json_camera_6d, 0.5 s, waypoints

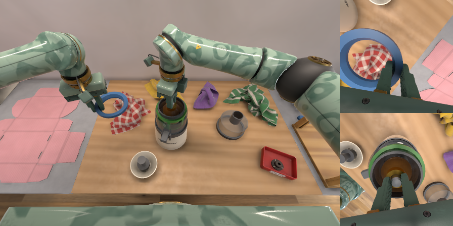R 5 -38 524, 0 58 81, 40 -75 53, 19. L -246 -20 509, 0 58 82, -95 25 -18, 16. Base. Head 0 54. Camera 661, 0 -58 -81
{"right": {"position": [0.005, -0.038, 0.524], "rotation": [-0.918, -0.324, 0.231, 0.398, -0.748, 0.532], "gripper": 0.019}, "left": {"position": [-0.246, -0.020, 0.509], "rotation": [0.309, 0.776, -0.550, -0.951, 0.250, -0.182], "gripper": 0.016}, "base": [0.000, 0.000, 0.000], "head": [-0.002, 0.950]}

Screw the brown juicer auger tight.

{"right": {"position": [0.007, -0.037, 0.524], "rotation": [-0.896, -0.362, 0.257, 0.444, -0.730, 0.519], "gripper": 0.032}, "left": {"position": [-0.246, -0.020, 0.509], "rotation": [0.309, 0.776, -0.549, -0.951, 0.250, -0.182], "gripper": 0.000}, "base": [0.000, 0.000, -0.001], "head": [-0.001, 0.950]}
